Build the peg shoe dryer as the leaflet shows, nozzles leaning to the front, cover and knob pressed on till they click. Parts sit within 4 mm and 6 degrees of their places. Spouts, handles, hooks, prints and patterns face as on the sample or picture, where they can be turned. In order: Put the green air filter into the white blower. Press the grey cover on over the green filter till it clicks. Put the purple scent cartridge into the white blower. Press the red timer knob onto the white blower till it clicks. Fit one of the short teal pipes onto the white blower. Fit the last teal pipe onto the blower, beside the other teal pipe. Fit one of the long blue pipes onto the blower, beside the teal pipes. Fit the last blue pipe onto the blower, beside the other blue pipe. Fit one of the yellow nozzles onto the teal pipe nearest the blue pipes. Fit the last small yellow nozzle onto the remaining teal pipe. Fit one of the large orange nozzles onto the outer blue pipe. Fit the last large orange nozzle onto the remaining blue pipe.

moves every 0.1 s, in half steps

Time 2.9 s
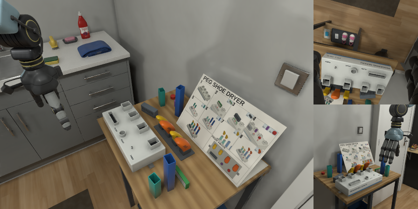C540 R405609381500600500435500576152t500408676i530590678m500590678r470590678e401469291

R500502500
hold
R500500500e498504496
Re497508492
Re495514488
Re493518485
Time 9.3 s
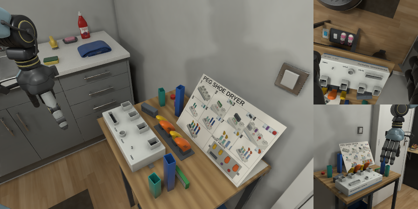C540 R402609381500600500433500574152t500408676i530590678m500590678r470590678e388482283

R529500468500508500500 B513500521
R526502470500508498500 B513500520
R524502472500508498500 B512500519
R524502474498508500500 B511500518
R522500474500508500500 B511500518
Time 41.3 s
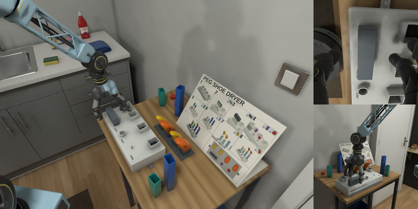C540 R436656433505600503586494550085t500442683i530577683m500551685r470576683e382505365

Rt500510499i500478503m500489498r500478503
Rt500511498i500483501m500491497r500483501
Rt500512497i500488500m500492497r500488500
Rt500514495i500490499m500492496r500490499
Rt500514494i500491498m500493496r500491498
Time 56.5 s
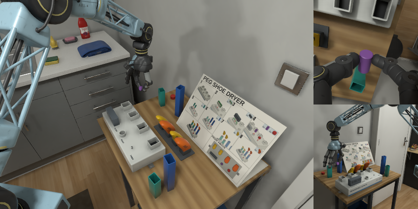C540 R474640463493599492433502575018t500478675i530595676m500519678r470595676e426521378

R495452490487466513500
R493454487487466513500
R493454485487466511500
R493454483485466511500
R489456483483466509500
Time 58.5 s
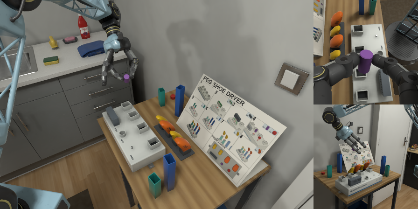C540 R460606431528574438410499457018t500478675i530595676m500519678r470595676e415511371

R473512454483466491500
R473516454485466491500
R475520456487466491500
R475524458487466491500
R477530460487466489500
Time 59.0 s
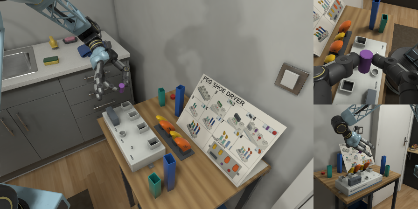C540 R455611420553562442427499431018t500478675i530595676m500519678r470595676e406505364

R477534460487466489500
R479536462489466487500
R480540466489466487500
R480542468491466487500
R482544471491466487500
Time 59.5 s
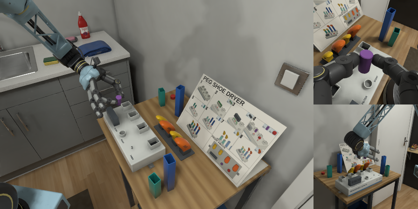C540 R451621412576548457452498412018t500478675i530595676m500519678r470595676e399503362

R484546473491466485500t500510497m500485494
R486548475493466485500t500511496m500483493
R486550477495466486500t500509497m500485495
R488548477495466484500t500510497m500484494
R489552481495466484500t500509497m500486495
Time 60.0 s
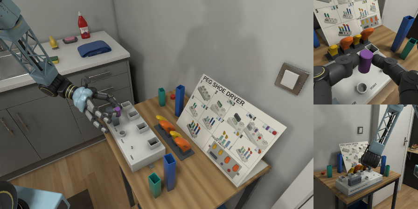C540 R449633406592534482482497402018t500478676i530595676m500519678r470595676e393506367

R491552483497466484500t500506498i500499501m500491497r500499500
R493552483499466484500t500505499i500500501m500493498r500501500
R493552485499466484500i500501500
R493552487499468484500t500505498i500501499m500491497r500502499
R495548490501470484500i500501499
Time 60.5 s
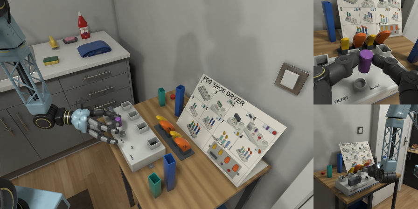C540 R448647404598519511512496401019t500477676i530595676m500520678r470596676e385518381

R497542492503472486500t500505498m500492497
R496538494503476490500r500501499
R498526494501484492500i500501499
R498512496500492496500
hold
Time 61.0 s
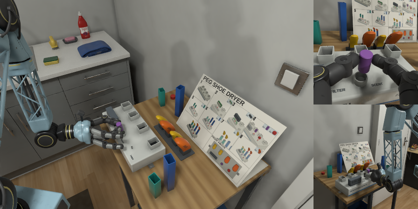C540 R448653404596511527528496404019t500477676i530597675m500520678r470597675e380531393

hold
hold
R502510504502502502500
R507520509504502502500
R506524506
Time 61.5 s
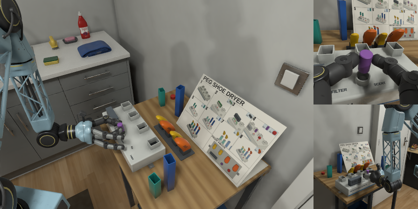C540 R449656405596512526527498404019t500477676i530597675m500520678r470597675e381532394

R500524500
R498522498
R498518498
R496512498500500502500
hold
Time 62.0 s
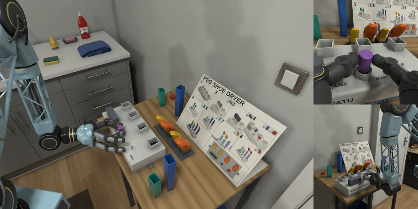C540 R449660405596513526527498404019t500477676i530597675m500520678r470597675e380537397

R496502496t500506498m500492497
R496502498498500502500t500505498r500501500
R498502498496500506500t500506498
R500502500493498510500t500505499i500500501r500499501
R502504500493500514500r500499501
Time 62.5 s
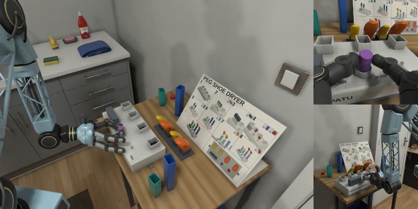C540 R449661405595518526527496404019t500477676i530597675m500519677r470597675e382534395

R502506502491500513500
R502508502493500512500t500506498m500493498r500501500
R500510502495500510500
R500510500
R500508500
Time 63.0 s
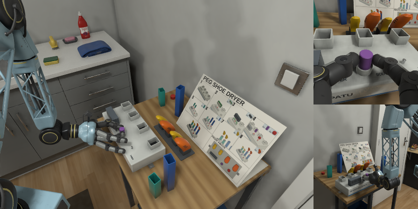C540 R450663405593527525527494404019t500477676i530597676m500520678r470598675e386529392

R498506500
Rt500506498m500490497r500499500
Rt500507497m500489496
Rt500509497i500499500m500487495r500498500
Rt500507498m500489497r500498501
Rt500502499i500501500m500496499r500499500
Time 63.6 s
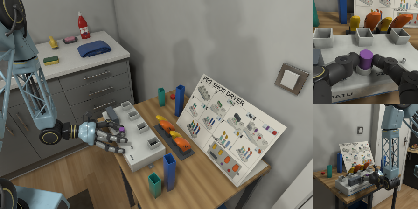C540 R450663405593527525528493404019t500478676i530596676m500520678r470598675e386529392

Rt500499500i500501500m500501500
Rt500499500r500500501
Rt500499500m500501500r500499501
Rt500499500m500501500r500500501
Rt500496500m500503500
Rt500493500i500509495m500506500r500506497
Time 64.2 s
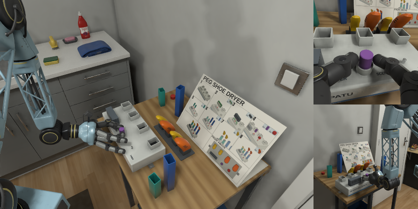C540 R450663405593527525527493404025t500475676i530597676m500523678r470599675e386529392

Rt500495500i500515491r500518489
Ri500520487r500521486
Ri500518487r500517487
Ri500513490r500510492
Rr500507494
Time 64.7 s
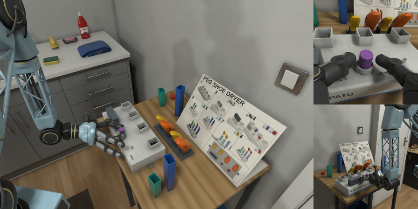C540 R450663405593527525527494404034t500471676i530621660m500528678r470622659e386529392

Ri500504496
hold
R498498498t500498500m500502500r500503497
R498478498t500494500m500505500
R498456498m500505500
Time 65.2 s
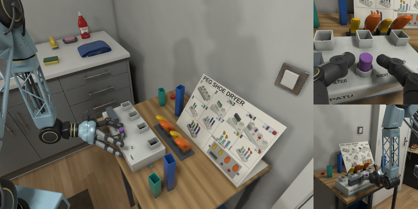C540 R450660406593527525528494404039t500468676i530624657m500530678r470622659e386528391

R498442498511504509500i500501500
R500438500521506518500e532416418
R502434502527508520500e537412405
R504432502526510522500
R506432506528512522500
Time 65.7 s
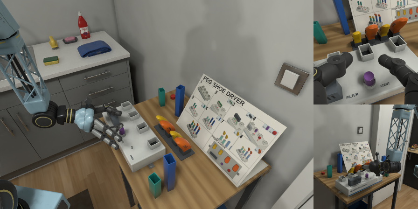C540 R451643406589537525520517404045t500465676i530625657m500533678r470622659e391507368

R509430509528512522500
R513432515528514524500
R515432517526514524500
R516434521526514522500
R520436526526516522500
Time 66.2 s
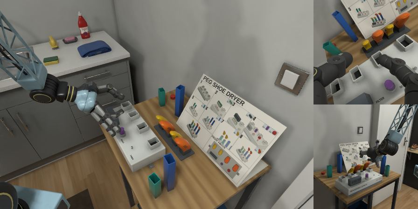C540 R455625411583550525501544410045t500465676i530625657m500533678r470622659e395491339

R526440530526518524500
R528444532526518524500
R531450536524518524500
R533454541524518522500
R537460545524520522500
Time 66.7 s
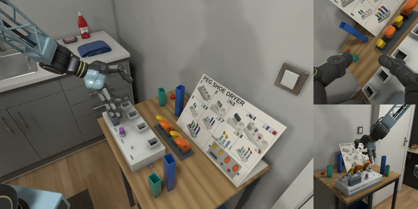C540 R464612421575561524475561425045t500465676i530625657m500533678r470622659e396486325

R539466545522520522500
R541472547522520522500
R542476549522522522500
R542482551522522524500
R544488552520522524500
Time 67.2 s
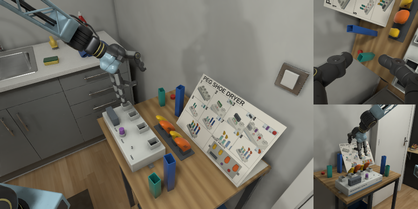C540 R475605434565572523447565445045t500465676i530625657m500533678r470622659e400487327

R546492552520524522500
R544498554518526521500
R544504552518526521500
R544508552518526521500
R542510551516526521500
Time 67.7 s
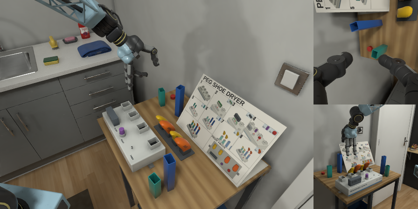C540 R487606448555581521424558472045t500465676i530625657m500533678r470622659e409492339

R542514551516526521500
R540520551516526521500
R540522549514528521500
R540526549514528521500
R539530547513530519500
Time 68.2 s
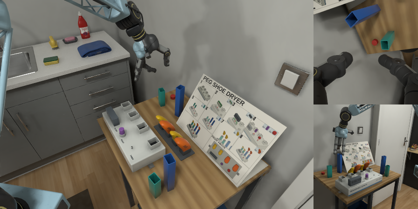C540 R498612463542589519410543501045t500465676i530625657m500533678r470622659e421501352

R537534545513530519500
R537536547512530521500
R537540545510530521500
R535542543509530519500
R529546540509530519500
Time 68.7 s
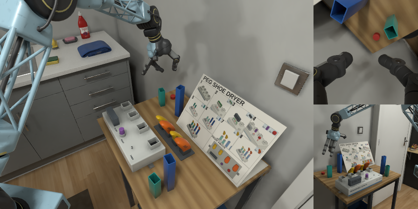C540 R508622475530594516408524530045t500465676i530625657m500533678r470622659e434515366

R527548538508532521500
R527550536506532521500
R525554536507532519500
R521556534505532518500
R522558530505532518500
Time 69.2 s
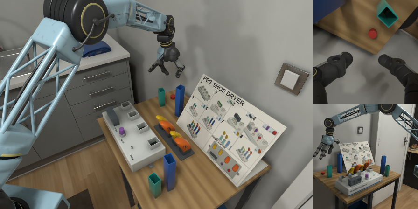C540 R515636485516598514419506558045t500465676i530625657m500533678r470622659e446532378

R520562528503534518500
R514564523503534518500
R510564521501532518500
R509566517501532518500
R505566514499532516500
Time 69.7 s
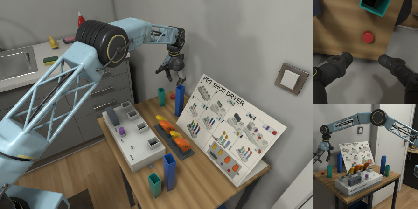C540 R519654491503599511441493580045t500465676i530625657m500533678r470622659e455554387

R501560510499530516500
R499550508499524514500
R500540504499520510500
R498524500500512506500
R496508498
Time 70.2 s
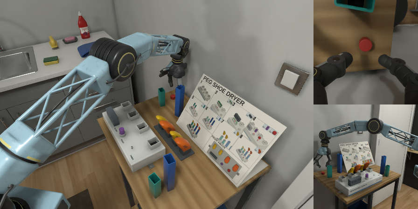C540 R519664493495599509457489590045t500465676i530625657m500533678r470622659e460568392

hold
hold
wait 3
R498498498
hold
R496498496
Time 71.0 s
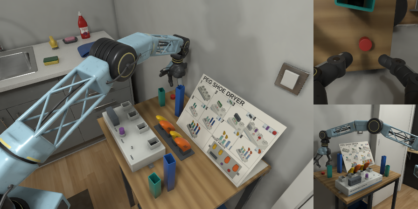C540 R519664493495599510457489589045t500465676i530625657m500533678r470622659e460568392

hold
hold
R494522500
R490544499500500498500
R490558501
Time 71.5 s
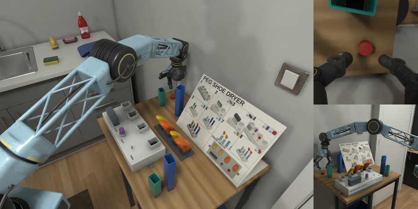C540 R518670494496599509457490589045t500465676i530625657m500533678r470622659e460569392

R492556501
R496548502
R496534502
R496516500
R496506498
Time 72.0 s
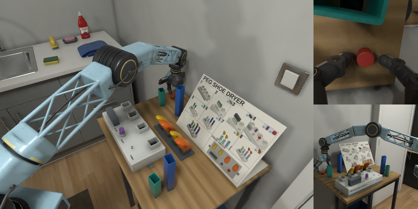C540 R518679494496599509457490589045t500465676i530625657m500533678r470622659e460575394

hold
hold
Rt500502500m500499500r500503498
Rt500505500m500495500
Rt500509500m500492500
Rt500511500m500489500
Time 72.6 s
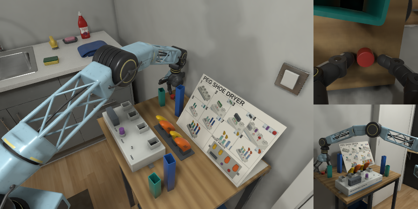C540 R518679494496599510457490589037t500469676i530625657m500529678r470624657e460575394

Rt500505500m500497500
Rt500510497i500498502m500485495r500497502
Rt500524490i500495504m500463482r500494506
Rt500537480i500492507m500446465r500492506
Rt500539478i500492506m500445463r500492506
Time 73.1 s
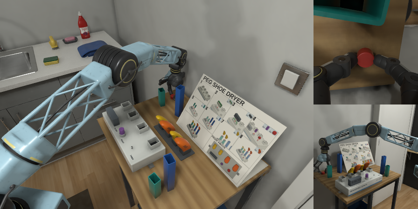C540 R518679494496599510457490589025t500475675i530620661m500523677r470620661e460575394

Rt500540478i500492506m500444463r500492506
Rt500539479i500492506r500492505
Ri500492505r500492505
Ri500492505r500492505
R498496498i500492505r500492505
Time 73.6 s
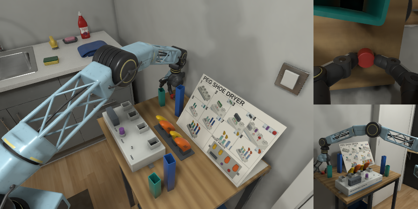C540 R518679494496599510457490589024t500476675i530608670m500523677r470607669e460575394

R496482498500498500500i500492505r500492504
R494464500500496500500i500493504r500491504
R492442501500492500500i500496502r500492504
R486424503500488500500
R478408498500484500500i500498501
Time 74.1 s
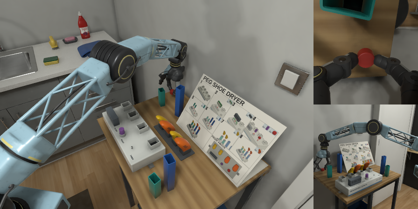C540 R517668495495599509452489587024t500476675i530599675m500523677r470596676e459570393

R469404488500482500500
R462416467500482500500e501426464
R456434448498484500500e510416447
R453450430500484500500
R450462418500482502500
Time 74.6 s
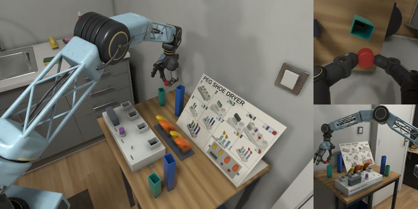C540 R507648485495599509438490578024t500476675i530598675m500523677r470595676e457545381

R449472408498482502500
R451480402498482502500
R452488398498480502500
R454492396500480502500
R454496396500482502500
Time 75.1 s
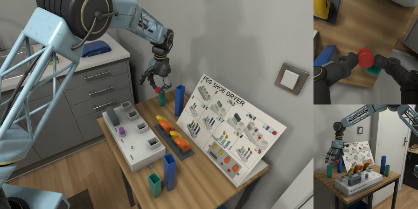C540 R494643460493599508425490566024t500476675i530598675m500523677r470595676e452521362

R454502396498482500500
R454504396498480500500
R456506394498480502500
R458508394498482502500
R458512396498482502500
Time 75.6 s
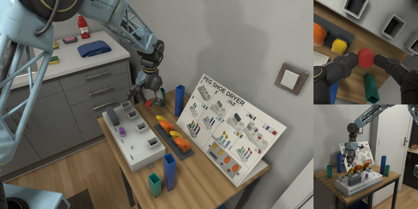C540 R483645432492599506415490552024t500476675i530598675m500523677r470595676e446507344

R458514396498480502500
R460514397500480502500
R460516395500482500500
R460520397498482500500
R461522403498482502500
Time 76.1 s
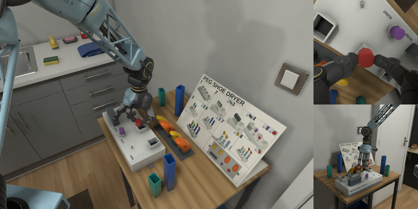C540 R472649405491600504407490536024t500476675i530598675m500523677r470595676e440498329

R465522411498482502500
R472522426498486500500
R478522444500490500500
R486516467500494500500
R493508485
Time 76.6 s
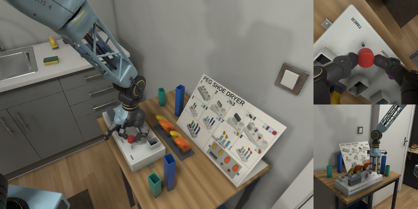C540 R466655388491599503404490525024t500476675i530598675m500523677r470594676e437495322

hold
hold
hold
R498500498
R498502498
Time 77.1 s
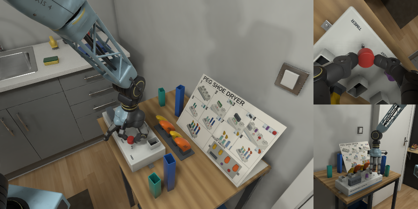C540 R466655387490600503404490525024t500476675i530598675m500523677r470595676e437495322

R499512492
R499524488
R499530490500500498500
R498528496
R496522500
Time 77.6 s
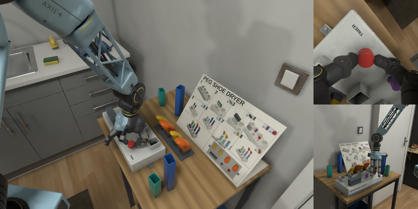C540 R466661386491600503404491525024t500476675i530598675m500523677r470594676e440497325

R498516500
R498512498
R498512498
R498510498
hold
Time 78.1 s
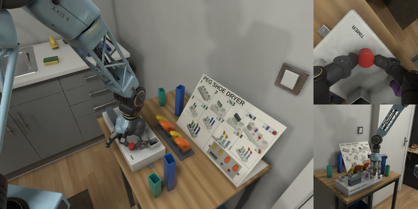C540 R466664386491600503404491525024t500476675i530598675m500523677r470594676e442498327

hold
hold
R498508500
R498514500
R498518500
R498522498
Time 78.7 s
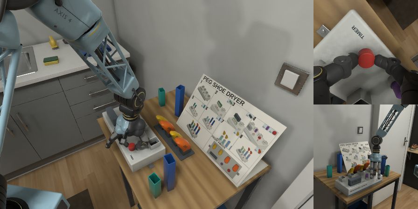C540 R466665386491600503404491525024t500477674i530598675m500524676r470594676e443499328

R500528498
R500532498
R498532500
R496532500t500535482i500499500
hold
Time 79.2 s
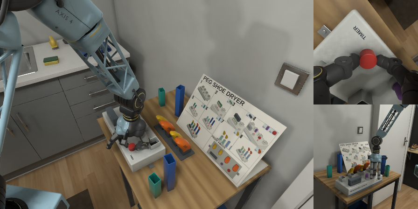C540 R467666386492600503404492525023t500479672i530597676m500526677r470594676e444499328

hold
R496522500i500498501
R496512500
R496502500
R496496500
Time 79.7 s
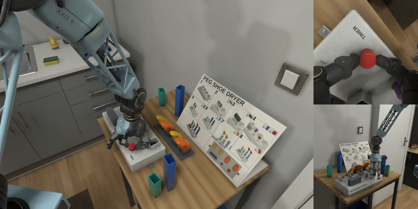C540 R467665386491600503404491525024t500478673i530595676m500525677r470594676e444499328

R496494500
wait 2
R496500500t500520492m500467486
R498504500t500501500m500499500
Rt500499500m500501500
hold
Rt500499500
Rm500499500
Rt500496500m500503500
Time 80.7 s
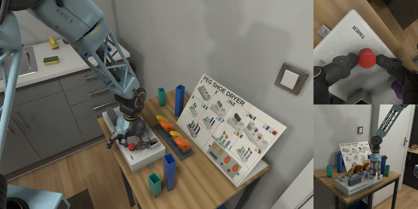C540 R467665386491600503404491525029t500475674i530595677m500528678r470594676e444499328

Rt500495500
Rt500495500m500503500
hold
R498500498t500496501i500502499r500502499
R500482498t500489502i500515491m500504500r500515492
R502460494500502500500t500486502i500518489m500506500r500517491
